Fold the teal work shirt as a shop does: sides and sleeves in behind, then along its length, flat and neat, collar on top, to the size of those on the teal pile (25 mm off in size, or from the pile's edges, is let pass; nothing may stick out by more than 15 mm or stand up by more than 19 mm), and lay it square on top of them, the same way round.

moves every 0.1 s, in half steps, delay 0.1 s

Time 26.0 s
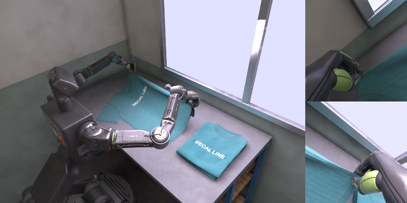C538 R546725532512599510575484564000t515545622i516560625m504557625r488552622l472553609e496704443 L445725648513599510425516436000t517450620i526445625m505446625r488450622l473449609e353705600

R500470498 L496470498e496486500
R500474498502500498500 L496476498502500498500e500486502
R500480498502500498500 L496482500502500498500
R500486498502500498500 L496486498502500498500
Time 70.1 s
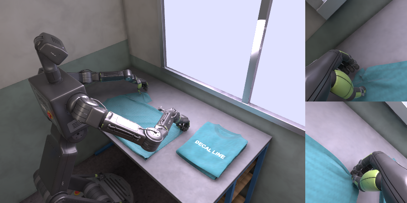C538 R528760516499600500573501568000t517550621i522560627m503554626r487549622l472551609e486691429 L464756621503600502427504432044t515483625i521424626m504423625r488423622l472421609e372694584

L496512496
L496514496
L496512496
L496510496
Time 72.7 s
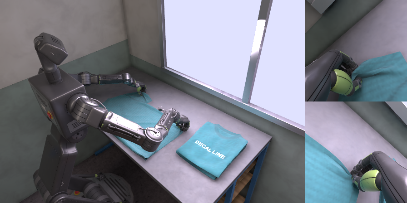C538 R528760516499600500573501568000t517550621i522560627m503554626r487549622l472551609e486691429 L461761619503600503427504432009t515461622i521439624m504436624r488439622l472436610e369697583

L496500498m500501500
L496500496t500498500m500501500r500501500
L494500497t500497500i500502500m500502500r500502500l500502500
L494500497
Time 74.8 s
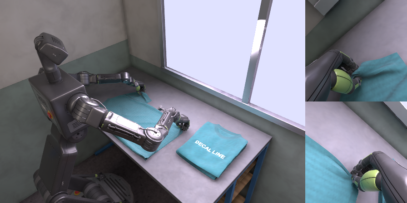C538 R528759516500600500573500568000t517550621i522560627m503554626r487549622l472551609e486691429 L460758617503600503427504432002t515459622i521442625m504441624r488444622l473443610e366697584

R496480496r500499500 L489460491
R496480496 L487460489
R493482495 L485462487e483486514
R491482495502500498500 L482464486502502500500
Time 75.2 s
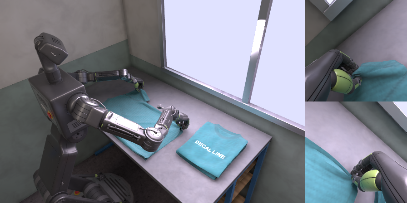C538 R527755515500600500573500568000t517550621i522560627m503554626r487549622l472551609e486689427 L458749616503600503427504432002t515459622i521442625m504441624r488444622l473443610e362695587

R491482495 L482466484
R491484493 L480466482
R491484493 L478468480
R491486493502500498500 L476472480500500498500
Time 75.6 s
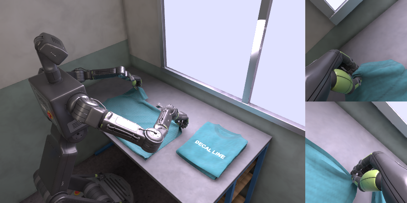C538 R526752514501600501573499568000t517550621i522560627m503554626r487548622l472551609e486688425 L454742613504600504427506432002t515459622i521442625m504441624r488444622l473443610e357693589

R491486491 L474474479
R489486491 L473474477
R489488491 L473476477502500500500
R489490491502500498500 L473480477
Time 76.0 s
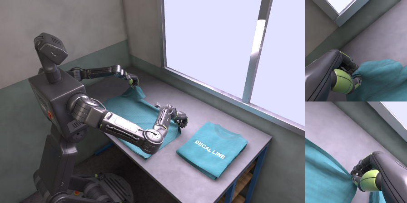C538 R524749513502600502573498568000t517550621i522560627m503554626r487548622l472551609e486687422 L449736608505600504427507432002t515459622i521442625m504441624r488444622l473443610e351692591

R489490491 L471482475
R487490491502500498500 L469482475502500498500
R487490489 L469484475
R487492489502500498500 L469488473
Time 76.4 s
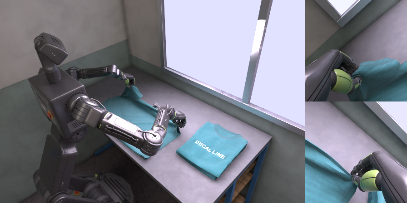C538 R522748511503600503573496568000t517550621i522560627m503554626r487548622l472551609e486686419 L443732603506600506427509432002t516459622i521442625m504441624r488444622l473443610e346692591

R487492489 L471488473500500498500e476492504
R489494489502500498500 L469490473502500498500
R489494489504500498500 L469492473
R487496489 L467496471502500500500
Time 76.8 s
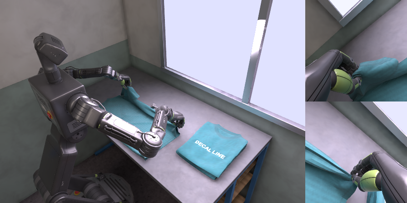C538 R520746509505600504573494568000t517550621i522560627m503554626r487548622l472551609e485685416 L437729597508599507427511432002t516459622i521442625m504441624r488444622l473443610e340691592

R487496489502500498500 L469498471502500498500
R487498491502500496500 L469500473502500498500
R489498491 L471500477502500498500
R491498493502500498500 L476500480
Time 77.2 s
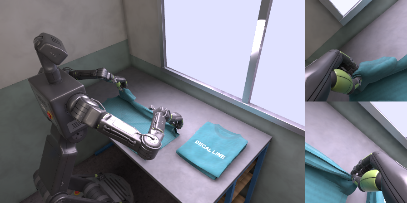C538 R517746507507600506573491568000t517550621i522560627m503554626r487548622l472551609e484685413 L431729591509599509427513433002t516459622i521442625m504441624r488444622l473443610e334692591

R493498495 L482500486
R493500495502500500500 L489502491
L493500495
hold
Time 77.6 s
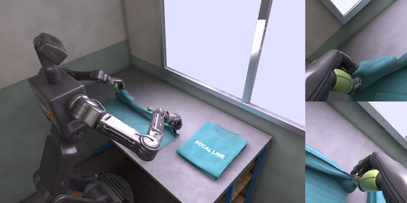C538 R516746505508599507573489567000t517550621i522560627m503554626r487548622l472551609e483684411 L427729588510599509427513433002t516458622i521441625m504441624r488444622l473443610e331692591

hold
hold
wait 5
R496498498 L493500495502500498500
R496498496502500498500 L489500491
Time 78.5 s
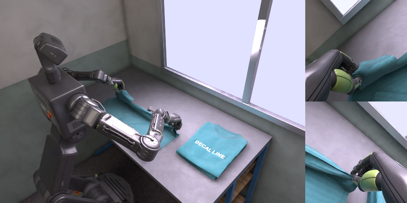C538 R516746505508599507573489567000t517550621i522560627m503554626r487548622l472551609e483684411 L427729588510599509427513433002t516458622i521441625m504441624r488444622l473443610e331692591

R493498495 L485502487
R491498493502500498500 L480504484502500500500
R491500491502500498500 L476508480502500498500
R489502491502500498500 L474508479502500498500
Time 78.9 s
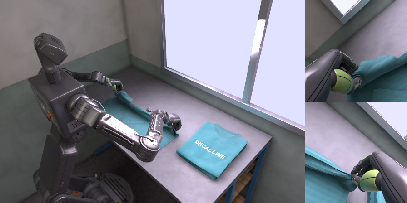C538 R515746505509599508573488567000t517550621i522560627m503554626r487548622l472551609e483684409 L425730586511599510427515433002t516458622i521441625m504441624r488444622l473443610e328692590

R487502493504500496500 L473512477504500498500i499505499
R489504491504500496500 L473514477
R491504491504500498500 L473516477502500498500r500501500
R489504491504500498500 L474518479502500496500m500501500l500501500
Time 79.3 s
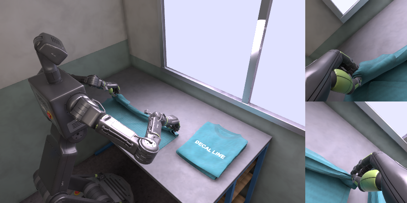C538 R513747503512599510573484567000t517550621i522560627m503554626r487548622l472551609e481685407 L419733580513598512428518433002t515459622i521442625m504441624r488444622l473443610e323694588

R489506491504500496500 L476518478504500496500
R491506493504500496500 L476520480504500498500
R491508493504498496500 L476524480504500498500t501495499e483502492
R491510493504500496500m501497498 L478526482504500496500
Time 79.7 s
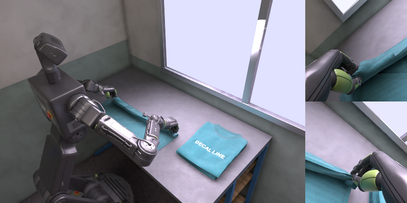C538 R511749501514598513572481567000t517550621i522560627m503554626r487548622l472551609e480685405 L414737576515598514428521433002t515459622i521442625m504441625r488445622l473444609e318695586

R491510493504500496500 L480526484504500496500m500501499
R491510493504500496500 L482528484504500498500t501494498i500506498m500502499r500501500
R493508495506500495500 L482530486504500496500l500501500
R493510495506500495500 L485532487504500496500
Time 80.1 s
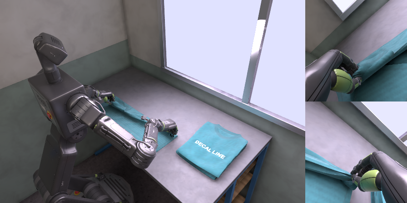C538 R510752500517597516571477566000t517550621i522560627m503554626r487548622l472551609e478686403 L410743572518597517429525434002t515458623i521442625m504442624r488446622l473444609e314697583

R494512497505500493500e496506496 L487532491506500495500
R496512498505500493500 L491532493506502495500
R498510498504500496500 L494530497504500496500
R498510496504500496500 L496524498502500496500
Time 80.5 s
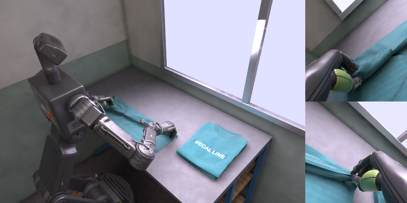C538 R509754499522596520570471565000t517550621i522560627m503554626r487548622l472551609e477688402 L407750570522596520430530435001t516458623i521442625m504442624r488446622l473445609e312699580

R498506498 L496518498502500498500
R498504498502500498500 L498512498502500498500
hold
hold
